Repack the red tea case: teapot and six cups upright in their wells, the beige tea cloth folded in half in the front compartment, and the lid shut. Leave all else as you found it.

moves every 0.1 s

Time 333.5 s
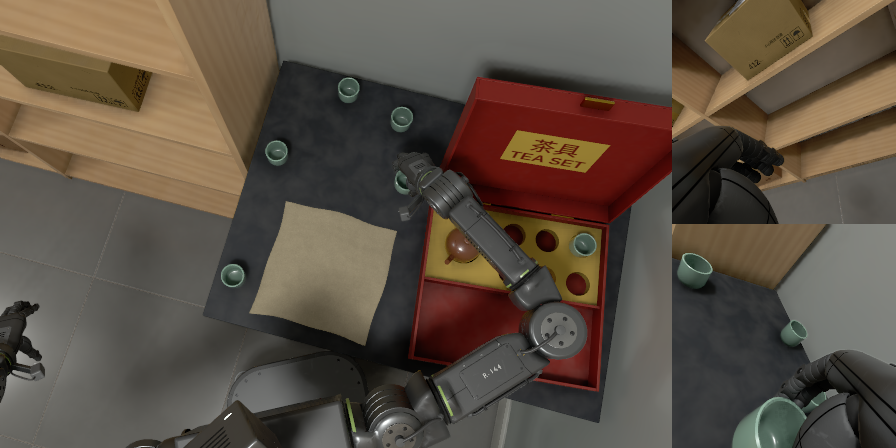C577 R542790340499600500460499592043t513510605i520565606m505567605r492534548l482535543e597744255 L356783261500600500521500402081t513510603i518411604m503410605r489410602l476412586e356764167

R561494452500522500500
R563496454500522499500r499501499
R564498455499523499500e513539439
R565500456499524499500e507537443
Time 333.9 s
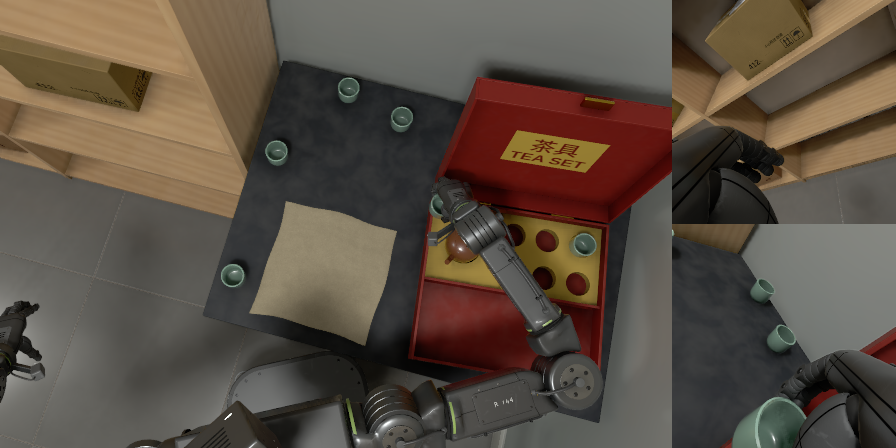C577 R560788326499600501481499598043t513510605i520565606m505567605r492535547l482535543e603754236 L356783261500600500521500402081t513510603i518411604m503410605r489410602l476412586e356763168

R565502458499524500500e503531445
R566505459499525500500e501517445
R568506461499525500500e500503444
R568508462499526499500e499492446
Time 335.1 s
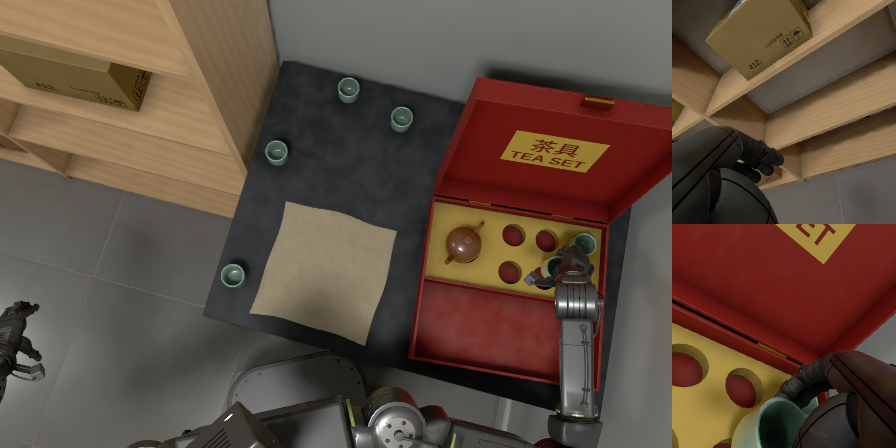C577 R621797294499600501555500584043t513510605i520565606m505567605r491535547l482535543e601762199 L356783261500600500521500402081t513510603i518411604m503410605r489410602l476412586e356764168

R556520481499516499500
R544517486500512499500
R527511491500508499500
R514505496
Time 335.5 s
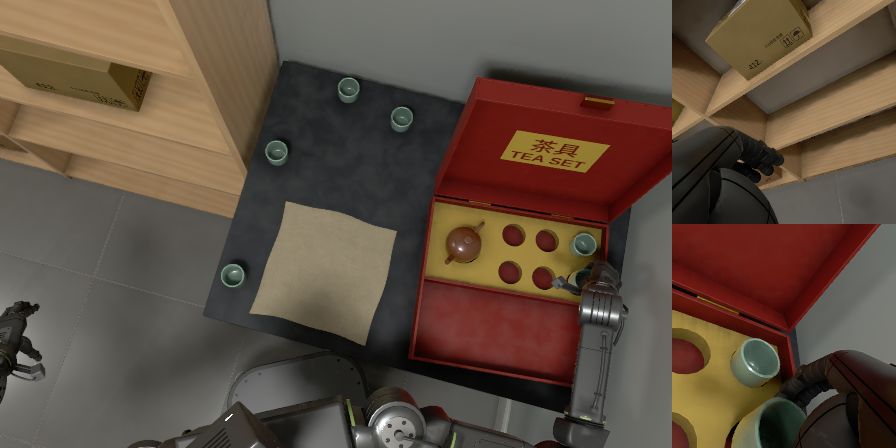C577 R639803288499600501569500572043t513510605i520565606m505567605r491535547l482535543e600762199 L356783261500600500521500402081t513510603i518411604m503410605r489410602l476412586e356764168

hold
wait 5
R499500500
hold
hold
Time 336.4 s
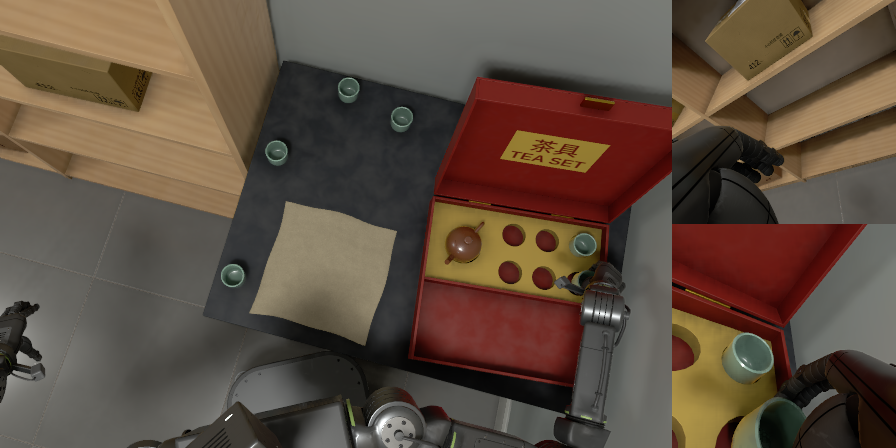C577 R640804288500600500570500571043t513510605i520565606m505567605r491535547l482535543e601762199 L356783261500600500521500402081t513510603i518411604m503410605r489410602l476412586e356764168

hold
R499507501
R499515502e500506503
R499522502
R500524501
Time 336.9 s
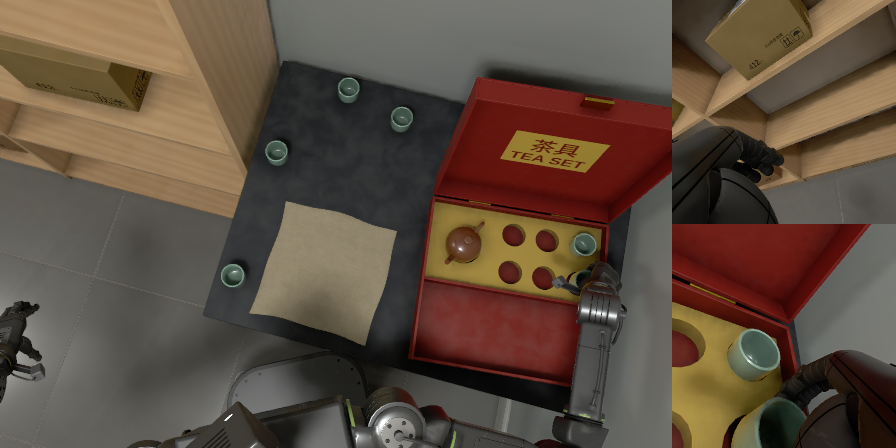C577 R640806288500600500570500571043t513510605i520565606m505567605r491535547l482535543e601763199 L356783261500600500521500402081t513510603i518411604m503410605r489410602l476412586e356764168

R500518500
hold
hold
hold
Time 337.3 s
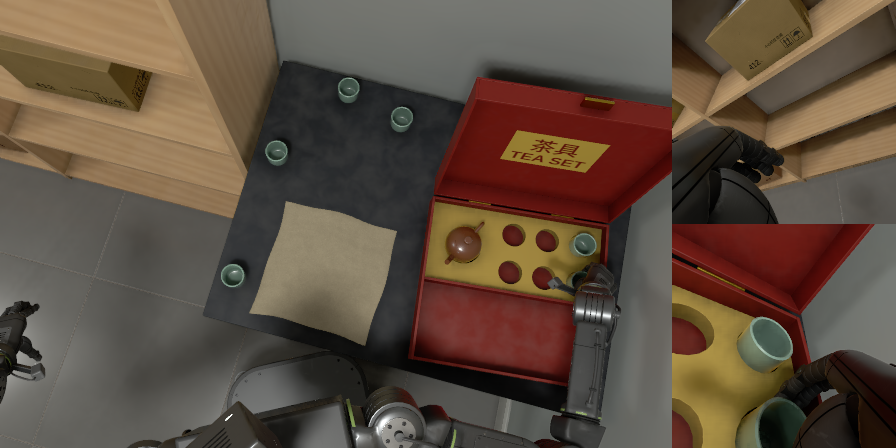C577 R640812288500600500570500571043t513510605i520565606m505567605r491535547l482535543e600764200 L356783261500600500521500402081t513510603i518411604m503410605r489410602l476412586e356764168

hold
R500500500t500510499i499495499m500495499
Rt500501500i500499500m500499500
Rt500499500i500501500m500501500
Rt500499500i500502500m500502500
Rt500499500i500503500m500502500
Rt500498500i500503500m500503500
Rt500492500i500509500m500508500r500500502l500498502
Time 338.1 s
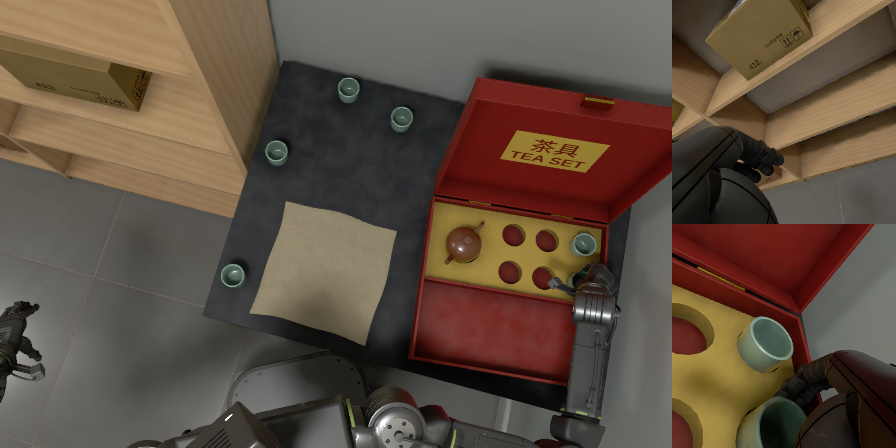C577 R640812288500600500570500571051t513507605i520569606m506571605r491535547l482535543e601764200 L356783261500600500521500402081t513510603i518411604m503410605r489410602l476412586e356764168

Ri500510500m500509500r500499503l500499502
Rr500498506l500498505
Rr500499505l500500503
R500493500r500500503l500500502
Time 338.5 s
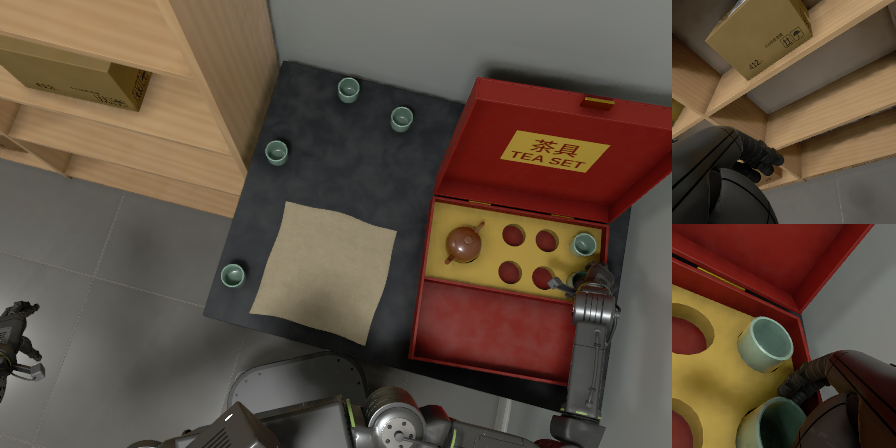C577 R640812288500600500570500571066t513500605i520579606m506579605r491534553l481533547e601764200 L356783261500600500521500402081t513510603i518411604m503410605r489410602l476412586e356764168

R499481500500499500500r500500502l501500501
R491470502500496499500r500500502l501500501
R477464505499491498500l500500501
R460465510499486496500l500500501e500495498
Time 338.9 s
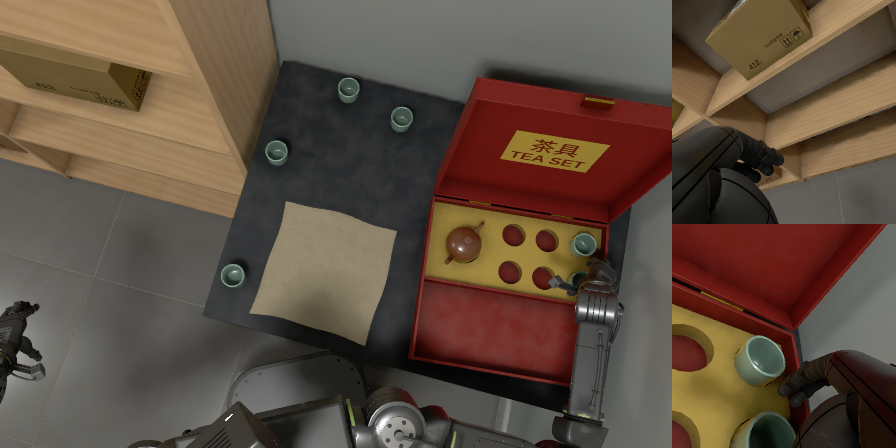C577 R637804289501600500567499575066t513500605i520579606m506579605r491534555l482533548e601762199 L356783261500600500521500402081t513510603i518411604m503410605r489410602l476412586e356764168

R444471515499481495500r500500501l500500501e500497499
R433478518499478494500e501497503
R427484519498476494500e502497506
R424488520498475494500e504494511
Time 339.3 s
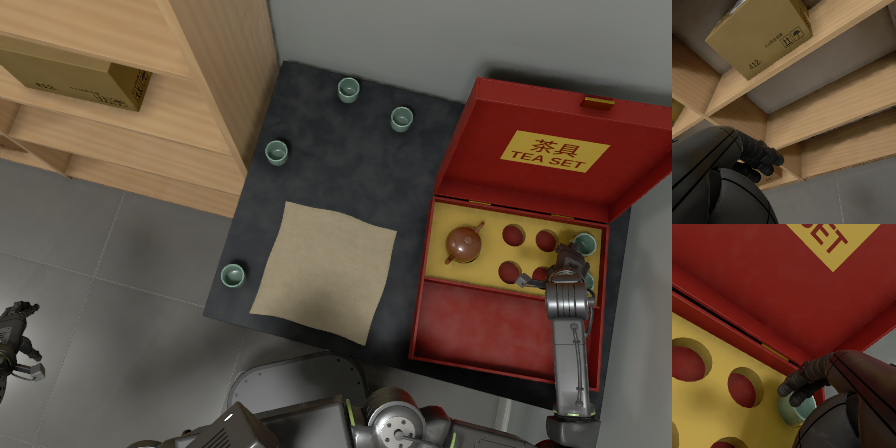C577 R617797295508600500548497587066t513500605i520579606m506579605r491534555l482533549e601761199 L356783261500600500521500402081t513510603i518411604m503410605r489410602l476412586e356764168

R423491521498475494500e505495519
R423494522498475494500
R423495524498475494500
R424497526498476494500
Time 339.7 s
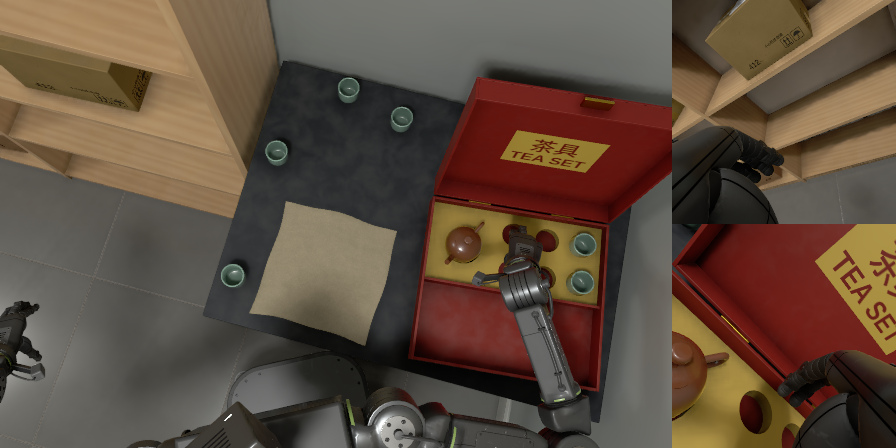C577 R595794302515599500524496597066t513500605i520579606m506579605r491534555l482533549e603759205 L356783261500600500521500402081t513510603i518411604m503410605r489410602l476412586e356763168

R424498528499478495500
R426499531499480496500
R428500535499481496500
R431500540499482496500
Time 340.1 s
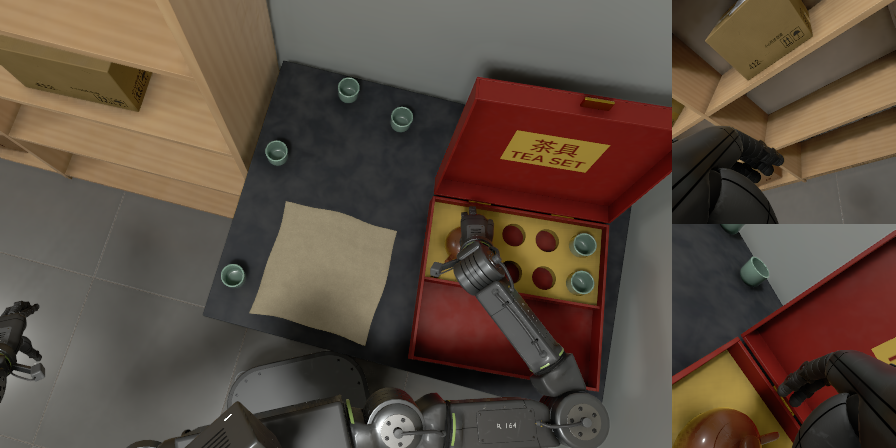C577 R572794312520598503502497600066t513500605i520579606m506579605r491534555l482533549e605755222 L356783261500600500521500402081t513510603i518411604m503410605r489410602l476412586e356763168

R436501545499484496500
R441503551499486497500
R448504557499487497500
R455505563500489498500
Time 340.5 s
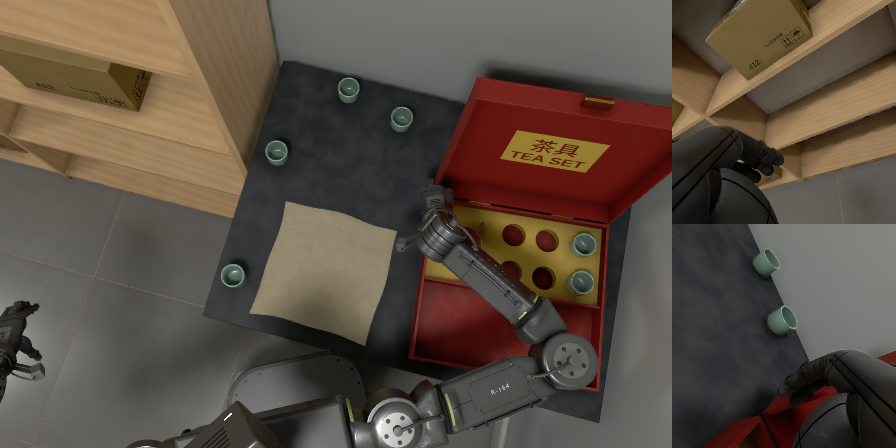C577 R557795326523597504489499599066t513500605i520579606m506579605r491534555l482533549e601750246 L356783261500600500521500402081t513510603i518411604m503410605r489410602l476412586e356763168

R464506567500490498500e467489566
R471507571501491498500e465489560
R479508574501492498500
R485509576501494498500
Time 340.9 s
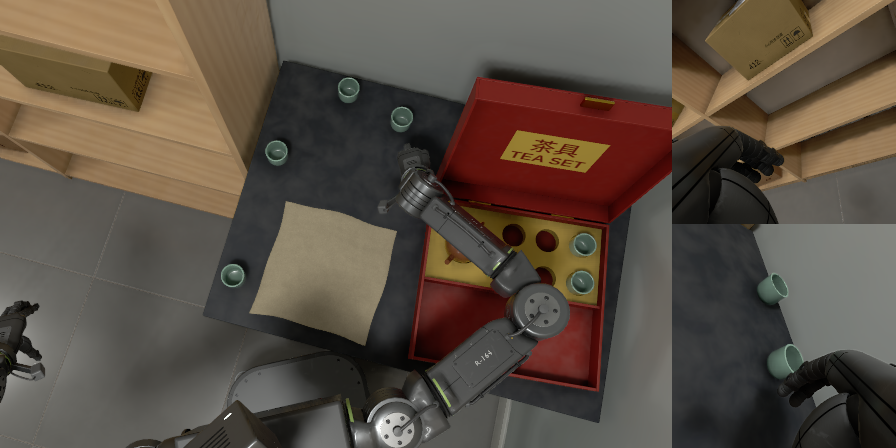C577 R546797347525597505479500598066t513500605i520579606m506579605r491534555l482533549e591747266 L356784261500600500521500402081t513510603i518411604m503410605r489410602l476412586e356764168

R490510577501495499500
R494511576501496499500
R496512576
R498511569502498500500
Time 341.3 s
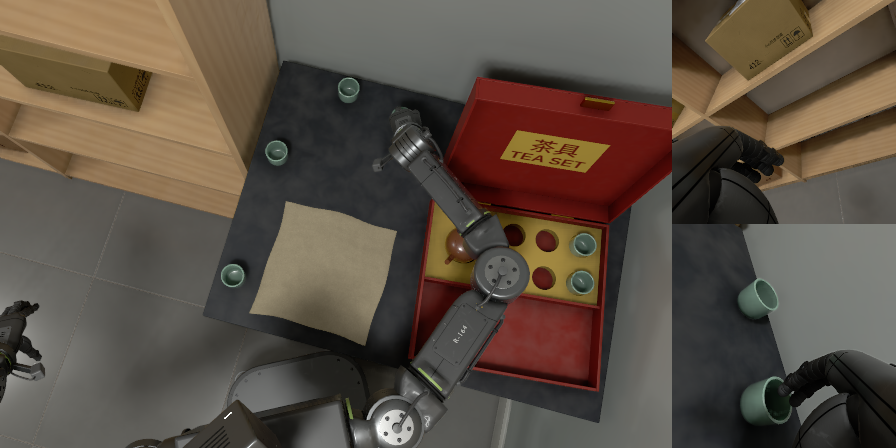C577 R543801374526596506474501596066t513500605i520579606m506579605r491534555l482533549e576748281 L356783261500600500521500402081t513510603i518411604m503410605r489410602l476412586e356764168

R500510557502498500500e448511534
R501506540e459509524
Re474504514
R503500510
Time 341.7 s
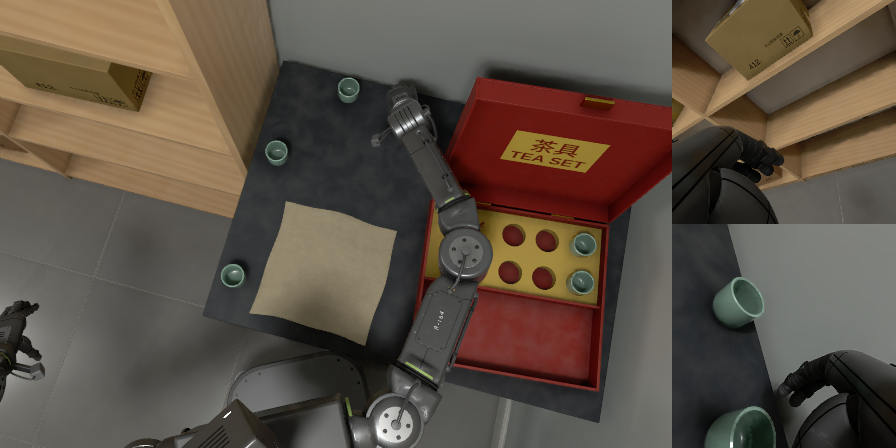C577 R543804386526596507472501596066t513500605i520579606m506579605r491534555l482533549e562751290 L356784261500600500521500402081t513510603i518411604m503410605r489410602l476412586e356764167

hold
hold
hold
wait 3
R502499498
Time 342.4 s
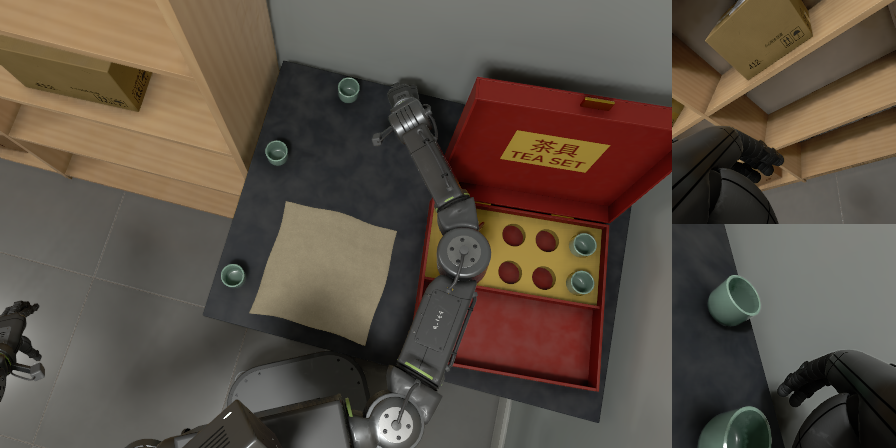C577 R543804387526596508472500596066t513500605i520579606m506579605r491534555l482533549e561751291 L356784261500600500521500402081t513510603i518411604m503410605r489410602l476412586e356764167

hold
hold
hold
hold
R501509499500500499500
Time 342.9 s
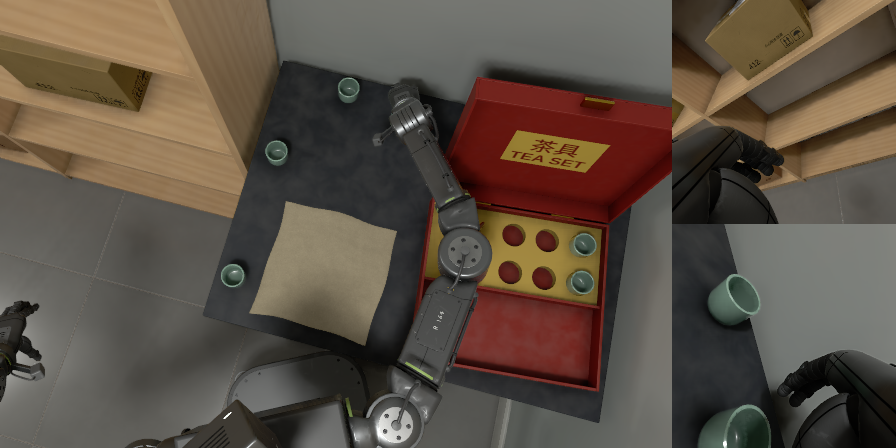C577 R544804387526596508472500596066t513500605i520579606m506579605r491534555l482533549e562751290 L356784261500600500521500402081t513510603i518411604m503410605r489410602l476412586e356764167

R501519498
R500528498
R500529498
R500522499
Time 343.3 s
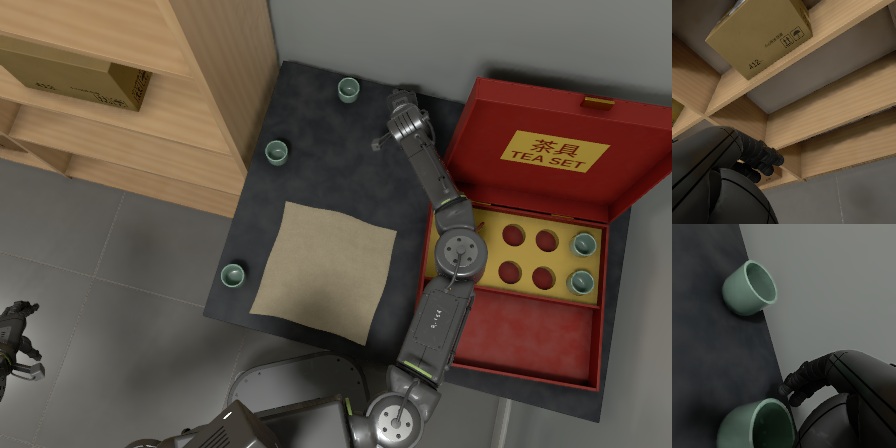C577 R544811386527596508472500596066t513500605i520579606m506579605r491534555l482533549e561754291 L356784261500600500521500402081t513510603i518411604m503410605r489410602l476412586e356764167

hold
hold
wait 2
Rt500502500i500498500m500497500l501499501
Rt500505500i500496500m500495500
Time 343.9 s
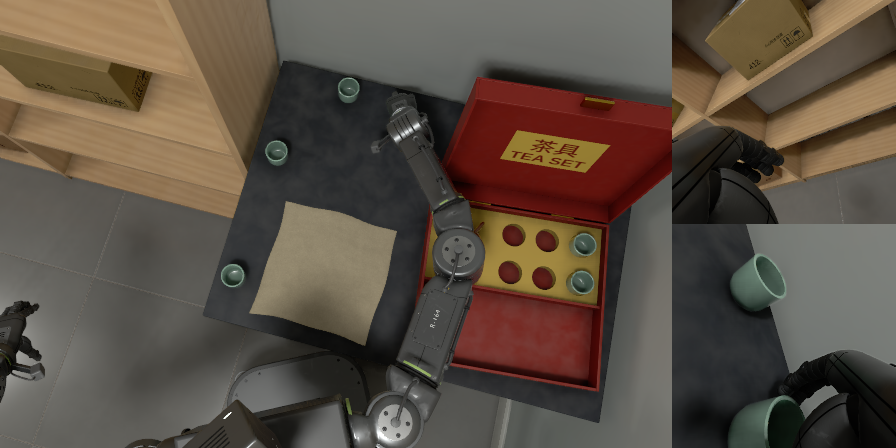C577 R544814386527596508472500596066t513500605i520578606m506578605r491534555l482533549e560755291 L356784261500600500521500402081t513510603i518411604m503410605r489410602l476412586e356764167

hold
Rt500504500i500496500m500495500
Rt500504500i500496500m500495500
Rt500504500i500496500m500495500
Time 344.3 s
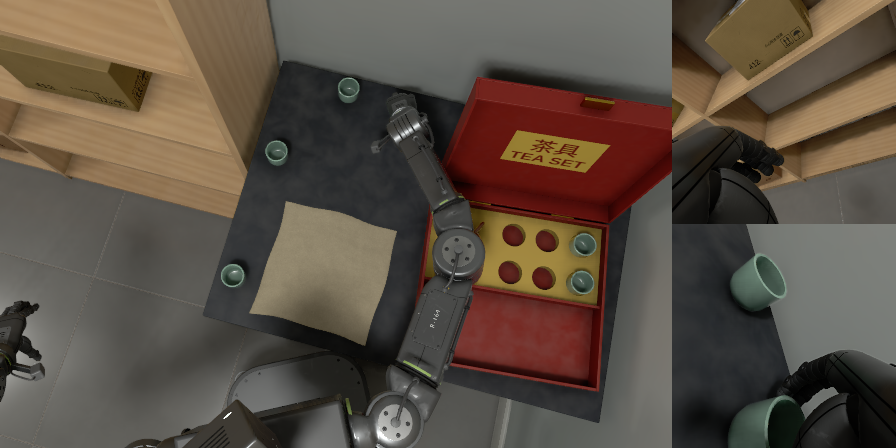C577 R544814386527596508472500596056t513505605i520574606m506573605r491534556l482533550e560755291 L356784261500600500521500402081t513510603i518411604m503410605r489410602l476412586e356764167

Rt500504500i500496500m500495500
Rt500504500i500496500m500495500
Rt500504500i500495500m500501500
Rt500499500i500495500
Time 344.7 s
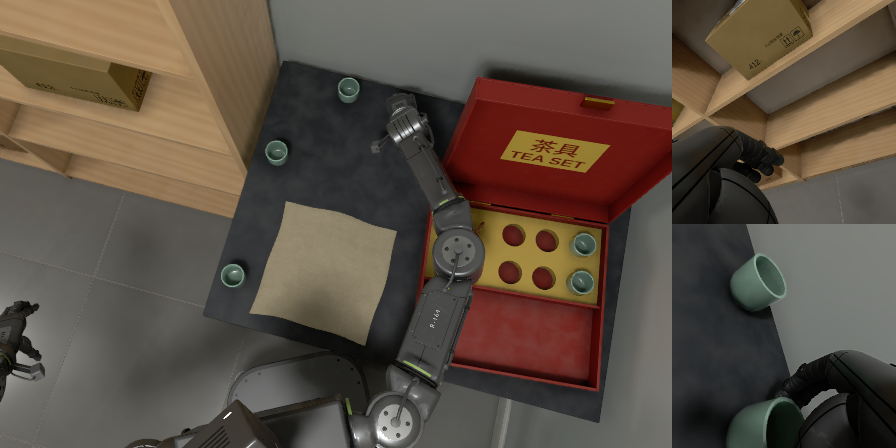C577 R544814386527596508472500596048t513508605i520568606m506569606r491534556l482533550e560755291 L356784261500600500521500402081t513510603i518411604m503410605r489410602l476412586e356764167

Ri500498500
Rt500507499i499497499m500495499r500500499l500500499
Rt501516498i499495499m500491498r500500497l500500498
Rt501520498i499491499m500489498
R501497499l501500498
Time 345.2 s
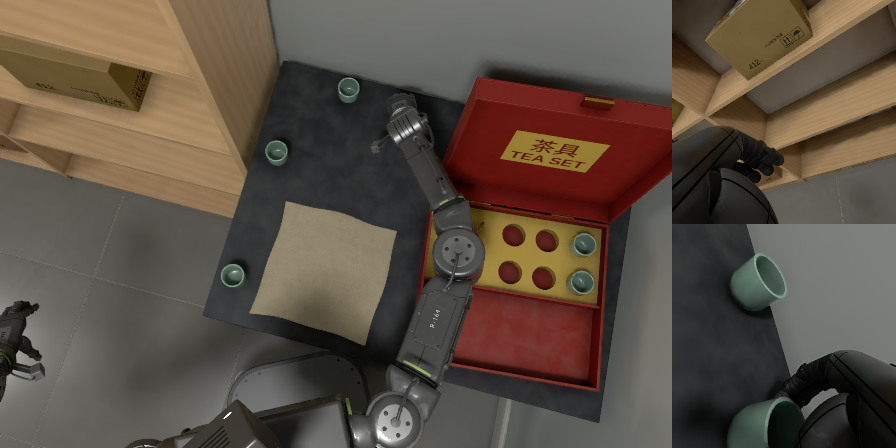C577 R544814386527596508472500596045t513510604i520567605m506568605r491534553l482533548e560755291 L356784261500600500521500402081t513510603i518411604m503410605r489410602l476412586e356764167

R501486497t500518498i499489499m499489498r500500498l501501498
R501473493500499500500t500519497r500500498
R501459479500498500500r500500498l500500498e527476487 Le499499502
R502452463500496500500
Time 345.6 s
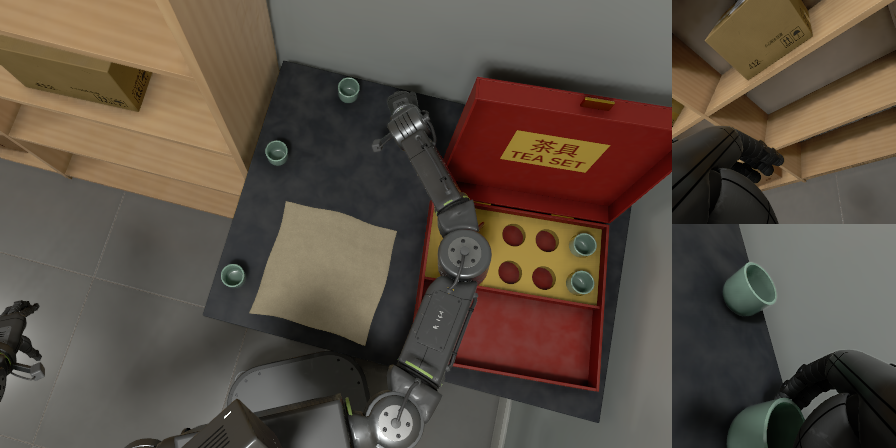C577 R544808385527596508472500596044t513510605i520566605m505567605r492534551l482533546e564752290 L356784261500600500521500402081t513510603i518411604m503410605r489410602l476412586e356764167

R503453447500495500500m500490498r500500498l500500498
R503458436500493500500
R504464429499493501500
R506469425499492501500r500501498l500501499
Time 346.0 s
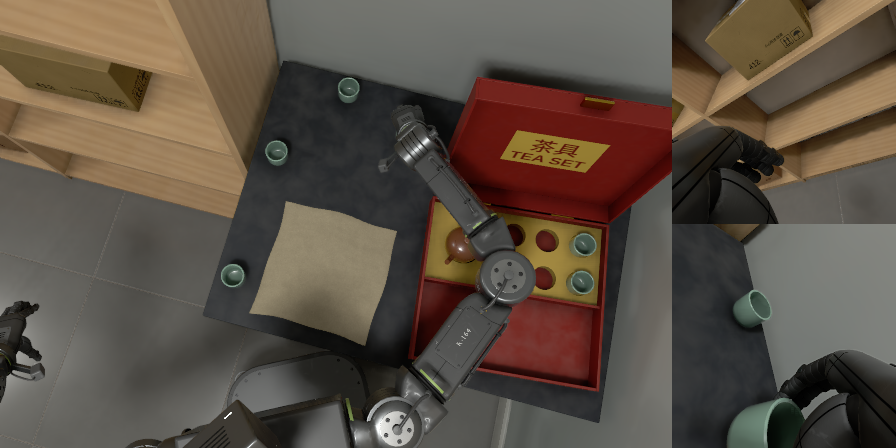C577 R544796371527596510467500594044t513510605i520566605m505567605r492534550l482533545e580746278 L356783261500600500521500402081t513510603i518411604m503410605r489410602l476412586e356764167

R510473424499492500500
R515478423499491500500
R524482425499490500500
R533488429499490500500
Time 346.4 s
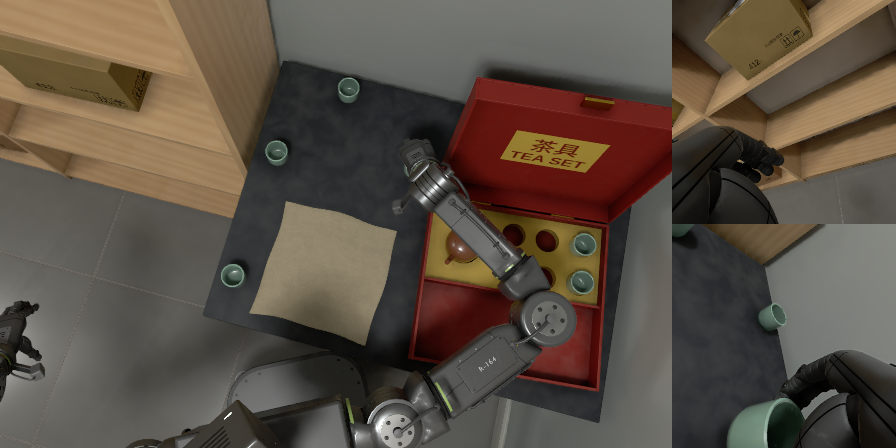C577 R548787346526596513457499591044t513510605i520566605m505567605r492534548l482534544e594746260 L356784261500600500521500402081t513510603i518411604m503410605r489410602l476412586e356764168

R545494436499489500500r500501499l500501499
R555500444499489500500
R563506454499488501500
R569511462499488501500e512519436
